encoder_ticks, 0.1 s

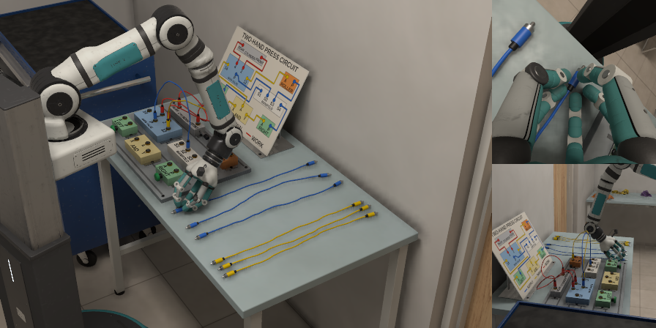R joints 21 62 101 -14 62 -78, 339 -166 22, -70 5 -71, 28 93 -22, 23, tips 0 -20 147, 19 -6 147, 12 17 147, -9 16 145, -16 -7 146. Torso joints 793. Base. Camera -770 -1561 1346, 58 59 -55, 71 -70 0
2292,2748,3196,1891,2751,1160,23,0,-20,147,19,-6,147,12,17,147,-9,16,145,-16,-7,146,793,0,0,2048

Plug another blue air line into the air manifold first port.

2291,2754,3190,1891,2751,1160,7,0,-12,147,11,-4,147,7,10,146,-8,10,146,-13,-4,147,793,0,0,2048
